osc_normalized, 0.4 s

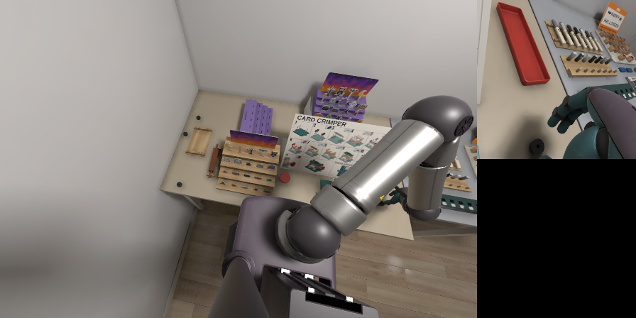R 305 -458 93, 0 0 -100, 71 -71 0, 35, tips 15 22 124, 24 72 125, 6 72 125, -10 40 66, -21 39 59. Base. Camera 2 163 881, 42 8 -90, 19 -98 0

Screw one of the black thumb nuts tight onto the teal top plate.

[0.005, -0.047, -0.040, -0.005, -0.001, -0.055, 0.26, 0.000, 0.000, 0.000, 0.000, 0.000, 0.000, 0.000, 0.000, 0.000, 0.000, 0.000, 0.000, 0.000, 0.000, 0.000, 0.000, 0.000, 0.000]
